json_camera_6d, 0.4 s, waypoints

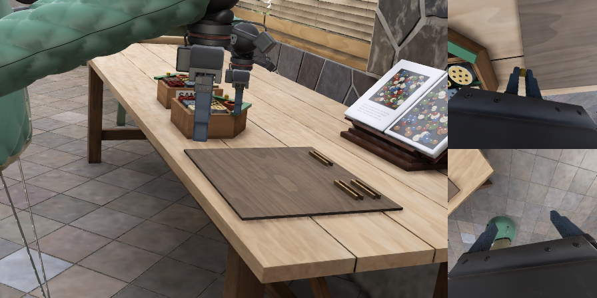R -33 -41 897, -9 95 30, -1 30 -95, 110. L 40 -118 1724, -9 95 30, -1 30 -95, 14. Camera 1310, 9 -95 -30
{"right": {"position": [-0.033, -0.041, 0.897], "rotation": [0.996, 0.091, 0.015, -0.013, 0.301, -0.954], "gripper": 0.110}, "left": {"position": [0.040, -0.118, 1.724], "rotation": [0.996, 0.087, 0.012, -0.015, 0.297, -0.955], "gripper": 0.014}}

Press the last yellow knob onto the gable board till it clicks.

{"right": {"position": [-0.033, -0.041, 0.897], "rotation": [0.996, 0.090, 0.015, -0.013, 0.299, -0.954], "gripper": 0.110}, "left": {"position": [0.048, -0.155, 1.839], "rotation": [0.996, 0.087, 0.012, -0.015, 0.301, -0.953], "gripper": 0.000}}
